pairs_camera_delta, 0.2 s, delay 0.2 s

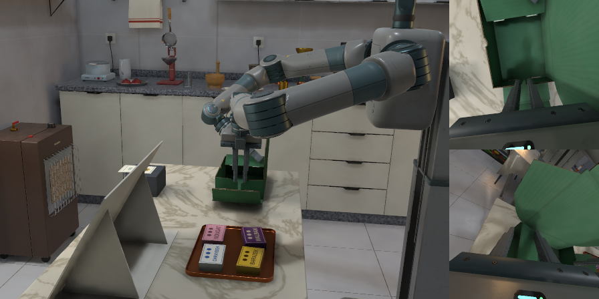R 130 38 1770, 71 69 -18, -9 -17 -98, 55. L 52 94 1559, -1 91 41, 99 6 -10, 19. Base. Camera 595, 2 -96 -28

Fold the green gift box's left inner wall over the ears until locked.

R: position x=-2 y=+27 z=+15 rotation rx=+21.2 ry=+1.4 rz=-10.1 grip=-12 | L: position x=+2 y=+9 z=+1 rotation rx=-0.3 ry=+0.1 rz=-0.4 grip=+2 | base forward=+0 left=+0 turn_left=+0.0
